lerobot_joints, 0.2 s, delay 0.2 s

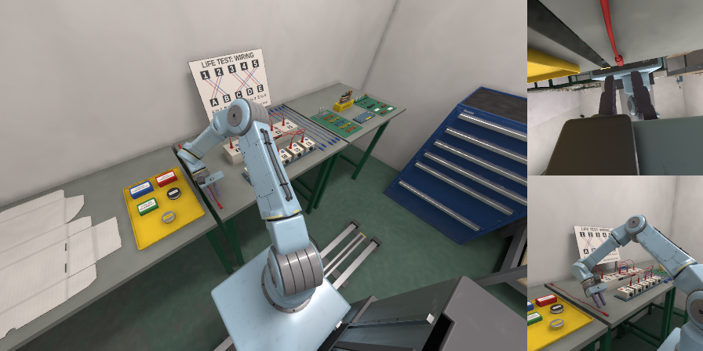R joints 20 55 41 96 -50 101 -2, 469 52 894, -71 1 -71, -1 -100 0, 21. Torso joints 511. Base. Camera 3 137 1497, 54 -40 -74, -60 -80 0
{"j1.pos": 20.5, "j2.pos": 55.1, "j3.pos": 40.8, "j4.pos": 96.4, "j5.pos": -49.9, "j6.pos": 101.5, "j7.pos": -1.5, "grip.pos": 29, "t1.pos": 511.3, "forward.pos": 0.0, "left.pos": 0.0, "turn_left.pos": 0.0}

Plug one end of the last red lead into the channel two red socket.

{"j1.pos": 20.8, "j2.pos": 56.0, "j3.pos": 40.3, "j4.pos": 101.9, "j5.pos": -48.3, "j6.pos": 93.7, "j7.pos": 3.3, "grip.pos": 29, "t1.pos": 511.3, "forward.pos": 0.0, "left.pos": -0.2, "turn_left.pos": 0.0}
